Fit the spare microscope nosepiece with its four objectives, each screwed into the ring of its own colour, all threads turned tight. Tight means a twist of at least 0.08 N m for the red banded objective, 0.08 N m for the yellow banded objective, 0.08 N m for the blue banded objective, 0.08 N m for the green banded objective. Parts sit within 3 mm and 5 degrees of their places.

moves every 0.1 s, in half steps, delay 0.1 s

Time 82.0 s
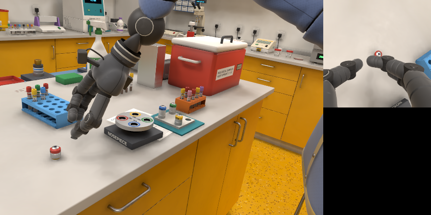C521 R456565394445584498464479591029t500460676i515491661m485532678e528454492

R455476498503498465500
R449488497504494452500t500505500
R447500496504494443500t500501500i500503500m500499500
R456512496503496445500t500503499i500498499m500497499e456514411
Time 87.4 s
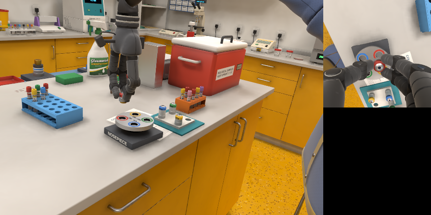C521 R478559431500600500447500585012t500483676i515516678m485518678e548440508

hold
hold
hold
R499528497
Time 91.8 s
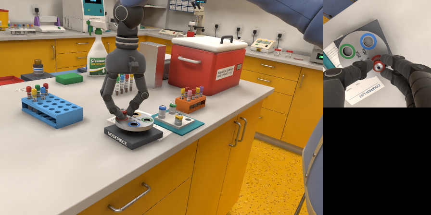C521 R479572433500600500405500467012t500482676i515515677m485517677e542459516

Rt500511496i500494498m500493498e503488495
R498496499t500503499i500498500m500498500e506474490
R498492499502486501500t500499500i500501500m500501500e510464487
R497486501500466500500t500498500i500502500m500502500e511466488
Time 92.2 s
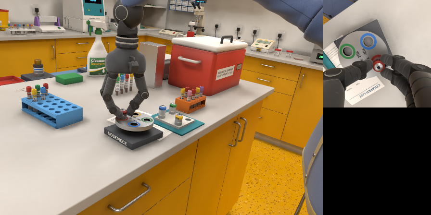C521 R479572433500600500406500466013t500481677i515516677m485518677e542456515

R499484502500438500500t500497500i500504500m500504500e510470490
R500486500500416500500t500496499i500504499m500505500e509474491
R500490500499404502500t500495499i500506499e508476491
R498496499500402500500i500505501m500503501e506478490
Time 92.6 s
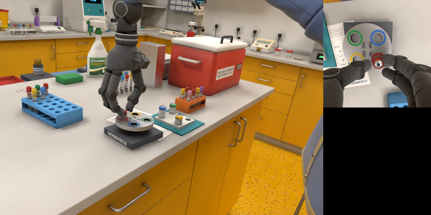C521 R478570433500600500434500425021t500477677i515520677m485522677e544449512

R498496499500406500500t500498500i500504501
R499498497500410500500e499498497
R499496497500412500500
R499498497500410500500
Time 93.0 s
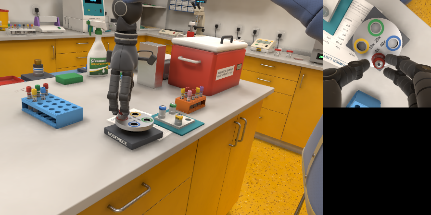C521 R478570433500600500498500400028t500474676i515524678m485524678e545445510

R497498496500406500500e503480486
R498498495500404500500
R500496496500404500500e504476484
R500496496497402501500
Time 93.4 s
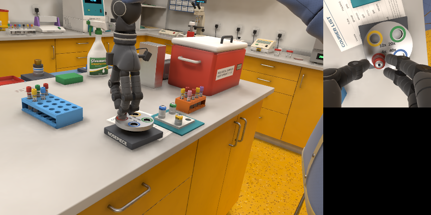C521 R477570433500600501563500422028t500474676i515525678m485524678e546441506

R499498497497402501500e505476482
R499500497500404500500
R499496493500402500500
R501498494500400500500e504476477
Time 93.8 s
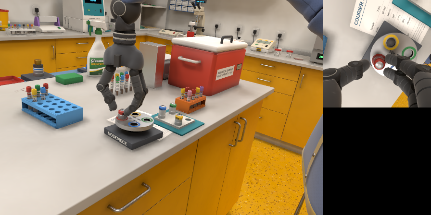C521 R477570433500600500599500484028t500474676i515525678m485524678e547435502

R502496497499398502500
R503496495499398502500e506474476
R503498495500398500500
R503498495500398500500e504474472
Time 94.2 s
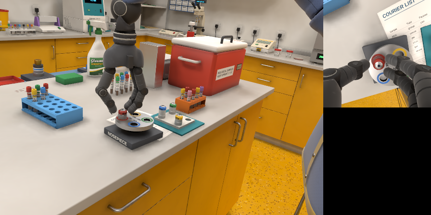C521 R477570432500600500582500557028t500474676i515525678m485524678e549429497

R504498497498400499500
R505496496498398499500e507474472
R505498496500398500500
R504500497499398502500
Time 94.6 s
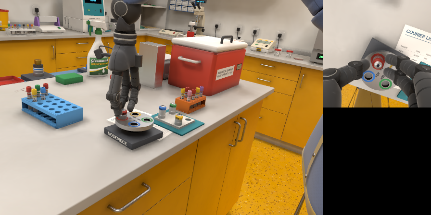C521 R478570432500600500521500598028t500474676i515525678m485524678e550423490

R504504497497400501500
R503508499500418500500e495504497
R501510498500438500500e487526520
R501508498500466500500e487528527
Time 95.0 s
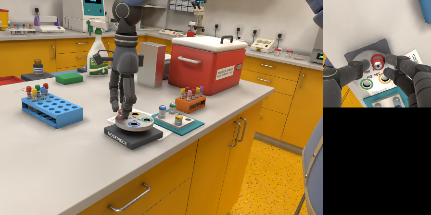C521 R478571432500600500456500590028t500474676i515525678m485524678e551419486

R501502498
hold
R503496495500500500500
hold
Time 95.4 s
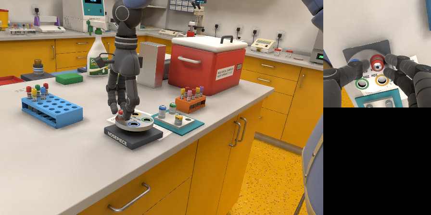C521 R478572432500600500447500585028t500474676i515525678m485524678e550422489

R501498498t500503500i500497500m500497500
R499500497t500505500i500495500m500495500e493514508
R501502494m500495500e491522516
R501502494t500505500i500495500m500495500e489524519
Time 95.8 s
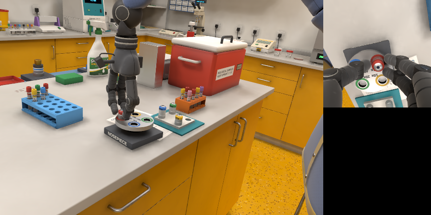C521 R478573432500600500447500585022t500477676i515522678m485521678e550423490

R502502497t500504500i500495500m500495500e491522520
R502500497500504500500t500504500i500495500m500500499e491518516
R502500497500508500500t500499500i500495500m500501500e493512508
R500498496500522500500t500505498i500497498m500495498e494512506
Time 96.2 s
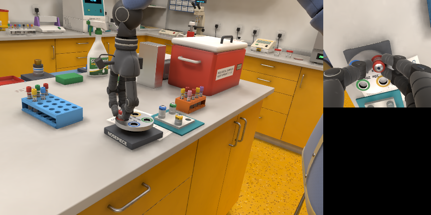C521 R478573431500600500449500586016t500480677i515518678m485519678e548427493

R500498496502538501500t500510496i500494497m500490497
R499498497502562501500t500513495i500492496m500488496
R499498497500586500500t500510496
R499498497500600500500t500511496i500492497m500489496
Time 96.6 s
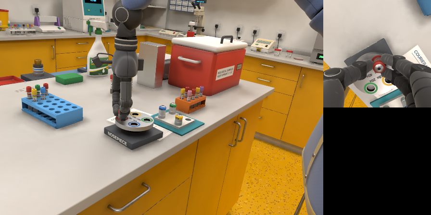C521 R478573431500600500483500599013t500482676i515517677m485519678e548429495

R499498497501602498500t500512495i500491497m500487496e490530522
R499496497501602498500t500513494i500490496
R499496497502602501500
R501498498502600501500m500487495e492532523
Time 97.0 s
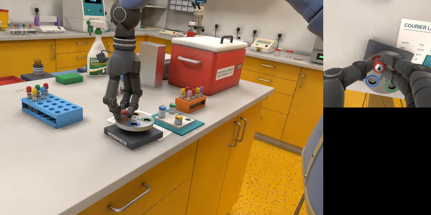C521 R477573432500600500556500583012t500483676i515516677m485518678e546436501

R501498498500598500500t500513495
R502496497500598500500
R501496498503598499500e491528516
R502498497503598499500
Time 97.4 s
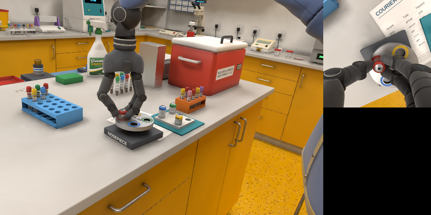C521 R477573432500600500597500523012t500482676i515516677m485518678e545443506

R502496497500594500500e494526515
R502496497500592500500
R502496497500592500500e498512508
R502496497500594500500
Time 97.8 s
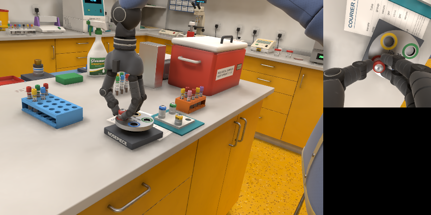C521 R477573433500600500589500455012t500482676i515516677m485517678e544448510

R503496495502594501500e495518509
R502496497501596498500
R501496494501598498500e493526512
R501496494500598500500
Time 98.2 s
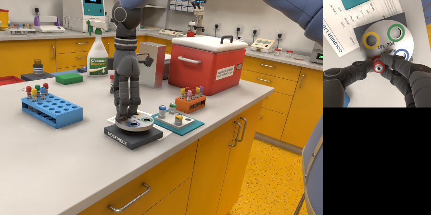C521 R478573433500600500538500407012t500482676i515515677m485517678e543451512

R501496494502596501500e495526513
R501496494500598500500
R501496494500598500500e496524511
R501496494500598500500
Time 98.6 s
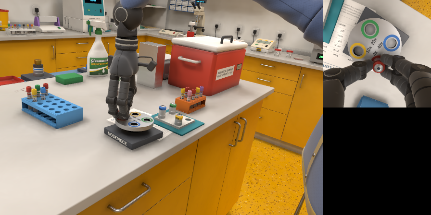C521 R478573433500600500467500406012t500482676i515515677m485517678e542456514

R501496494500598500500
R501496494500596500500e495522509
R501496494500580500500e500500500
R500496496502556501500e503480490
